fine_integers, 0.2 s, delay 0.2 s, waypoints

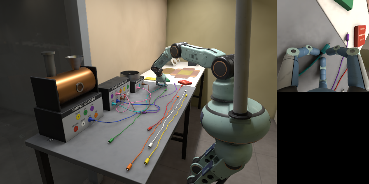R 482 -560 10, -12 -58 -81, -93 -22 30, 20, tips 0 -18 133, 16 9 132, -16 9 132. Base. Camera 4 1033 534, 40 -85 -34, -91 -42 -1
48206,-55972,957,20604,-14933,3376,2040,0,-1817,13255,1585,920,13230,-1556,925,13236,0,0,0

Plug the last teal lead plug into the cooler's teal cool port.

48192,-56023,394,20680,-14841,3443,561,0,-990,13229,1038,594,13238,-830,448,13233,-27,25,-1
